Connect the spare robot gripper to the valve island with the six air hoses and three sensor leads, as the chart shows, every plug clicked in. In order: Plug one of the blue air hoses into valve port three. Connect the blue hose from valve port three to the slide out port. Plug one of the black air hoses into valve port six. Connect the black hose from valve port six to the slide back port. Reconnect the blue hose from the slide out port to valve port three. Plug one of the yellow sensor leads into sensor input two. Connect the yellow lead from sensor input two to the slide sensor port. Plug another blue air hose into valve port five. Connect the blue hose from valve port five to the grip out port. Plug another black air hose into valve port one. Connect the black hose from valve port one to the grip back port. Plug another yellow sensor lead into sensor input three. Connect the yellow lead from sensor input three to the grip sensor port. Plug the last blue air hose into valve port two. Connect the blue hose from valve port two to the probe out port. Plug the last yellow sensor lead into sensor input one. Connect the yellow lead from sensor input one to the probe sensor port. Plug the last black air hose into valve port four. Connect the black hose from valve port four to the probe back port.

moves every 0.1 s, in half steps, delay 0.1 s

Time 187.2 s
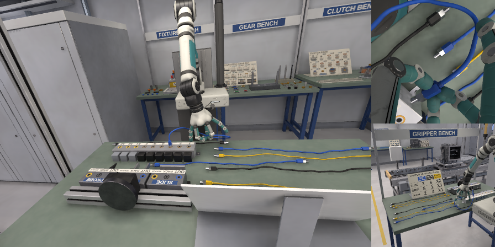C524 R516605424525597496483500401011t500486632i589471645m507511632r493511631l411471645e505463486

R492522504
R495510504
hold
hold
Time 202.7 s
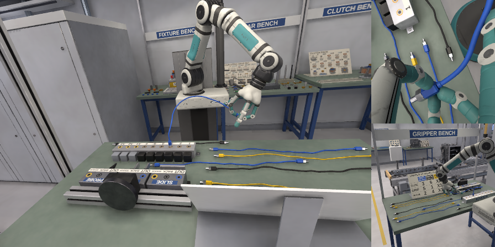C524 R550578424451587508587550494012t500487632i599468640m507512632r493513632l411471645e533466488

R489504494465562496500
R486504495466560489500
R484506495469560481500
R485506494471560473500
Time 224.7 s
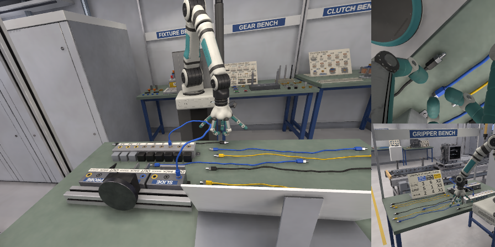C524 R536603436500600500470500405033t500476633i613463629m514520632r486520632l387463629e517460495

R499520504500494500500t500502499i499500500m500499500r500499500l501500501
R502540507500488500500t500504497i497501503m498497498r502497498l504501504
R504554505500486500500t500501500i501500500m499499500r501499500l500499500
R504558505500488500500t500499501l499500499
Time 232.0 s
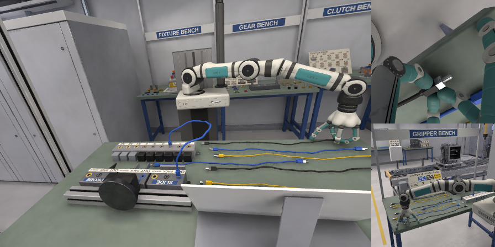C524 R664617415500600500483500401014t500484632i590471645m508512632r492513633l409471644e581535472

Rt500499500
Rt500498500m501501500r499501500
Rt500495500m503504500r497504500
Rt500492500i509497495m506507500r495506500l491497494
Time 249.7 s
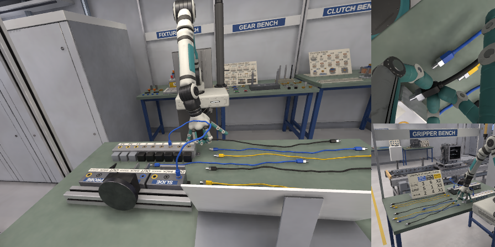C524 R514608424524597496484500401013t500485632i600468640m509512632r492511631l400467640e505463485

R498504503
hold
hold
hold
R496506502
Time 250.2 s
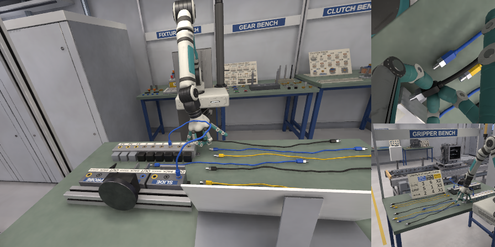C524 R514609424523597496483500401013t500485632i600468640m509512632r492511632l400467640e505464484

R490512503
R482510504
R476504505
R482498504
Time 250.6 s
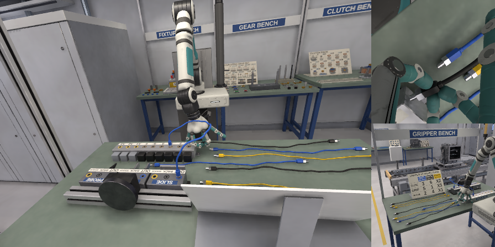C524 R511611425523597496483500401013t500485632i600468640m509512632r492511632l400467640e503465483

R490494500
R491490498
R490488497
R488486499t500512491m496490492r501494496
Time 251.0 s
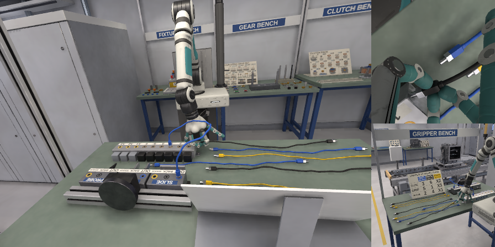C524 R510610424524597496483500401013t500485632i600468640m509512633r493511632l400467640e503464483

R487484498
R486484499500500500500
R486486499
R486488499t500513488m498492495
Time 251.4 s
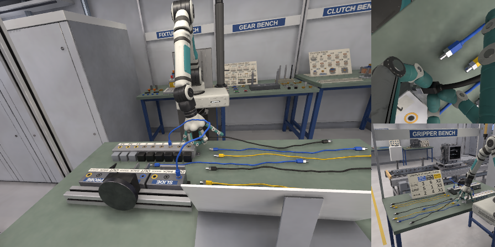C524 R509607424524597496483500401012t500484634i600468640m508510630r493511632l400467640e503463485

R483490500
R483490500m499493498r501493496
R486492499
R490494500
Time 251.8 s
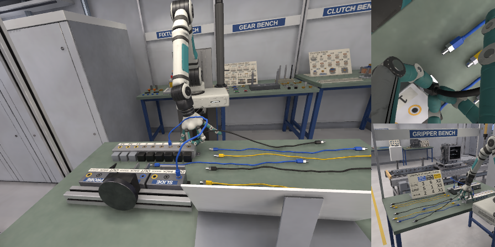C524 R506605424524597496483500401012t500485632i600468640m509511631r492510632l400467640e502463486

Rt500513488r500491494
Rt500509492m499495498r500497499
hold
Rm498495497r501499499
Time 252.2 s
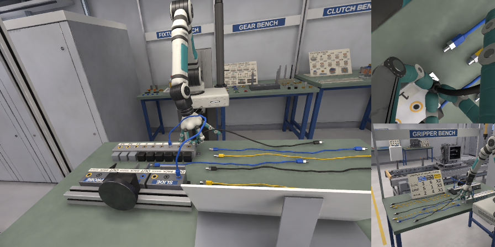C524 R506605424524597496483500401012t500486632i600468640m510511633r491509632l400467640e502463486

Rm498494496
hold
R500496503
R503494502
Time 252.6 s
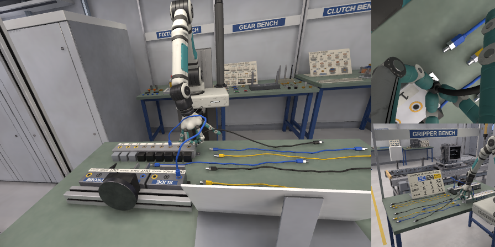C524 R506605424524597496483500401012t500486632i600468640m510511632r491509631l400467640e502463487

R505488504
R508476506
R508464519
R508456536m497494496r502499499
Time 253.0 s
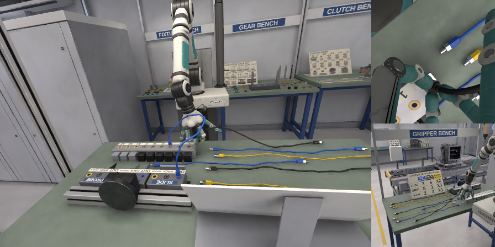C524 R508601425523597496483500401012t500486632i600468640m510511633r491509631l400467640e503461492

R498456549500500497500
R480462553500504497500
R455472549500506497500
R434482538499508494500t500509492m496494496r503499500
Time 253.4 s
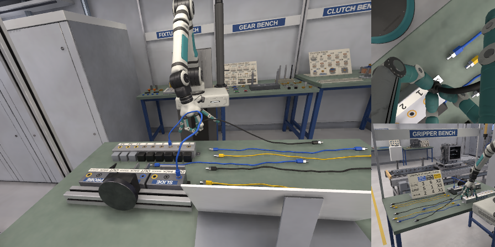C524 R504593435525597494481499402012t500486632i600468640m510511633r491509631l400467640e504457505

R417488530499510494500t500510491m496493495r504499499
R409492527499510494500t500511490m495492494r505498498
R408494526499510494500m495491493r505496496
R406494524499510494500
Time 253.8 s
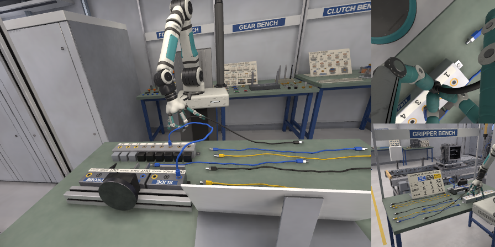C524 R486591441529595491474499404012t500487631i600468640m510512633r492511632l400467640e500456508

R406494522499510494500
R406494522499510494500
R404494520498512493500
R407494517498514493500
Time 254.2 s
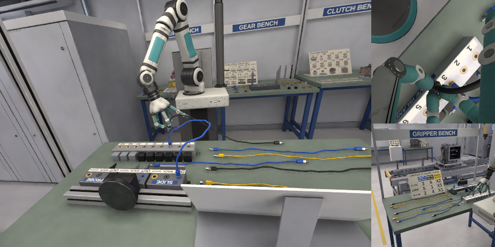C524 R466589446533593487466499406012t500487631i600468640m510512633r492511632l400467640e493458506

R407494507497520490500
R407494497492526487500
R415498483491528486500t500507495m494493494r504495495
R429502471491528486500
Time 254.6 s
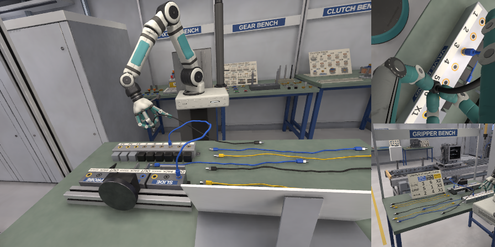C524 R446588445539589476450499414012t500487631i600468640m509512633r492510632l400467640e481462503

R450508460494522488500
R470516450496514492500
R489522444498508496500
R500526447t500508494r504495496
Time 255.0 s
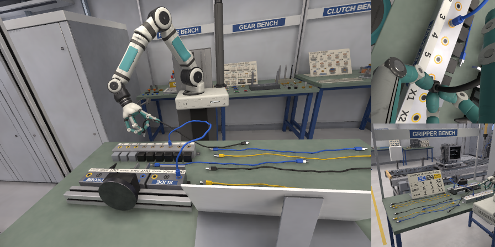C524 R439592435542585469440501420011t500486632i600468640m509512633r492510631l400467640e472467497

R504528458t500508495r504496497
R504528475
R503524490
R502516497t500508494r504495496
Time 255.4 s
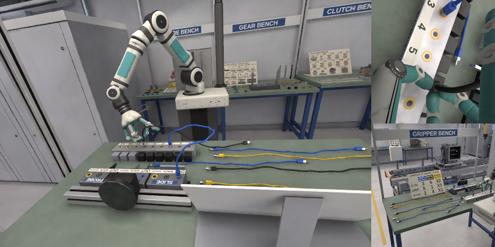C524 R439598428542585469440501420011t500487633i600468640m509512633r492510631l400467640e468471491

R502508501
hold
hold
hold
